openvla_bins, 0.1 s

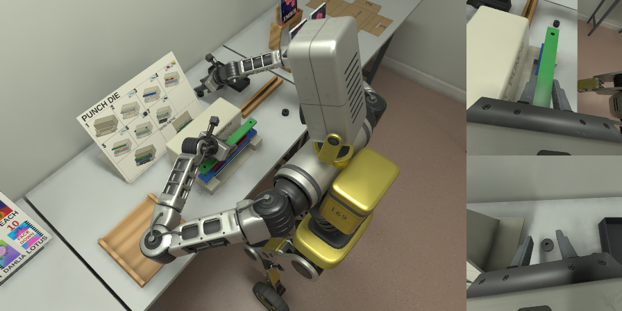R -143 -303 1384, -68 10 72, 42 -76 50, 46. L -17 -40 1134, 47 -9 88, 77 53 -36, 30. Base. Camera 1863, 0 -55 -83

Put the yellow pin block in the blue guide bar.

128 128 128 128 128 128 107 128 129 130 128 128 128 1 128 128 128
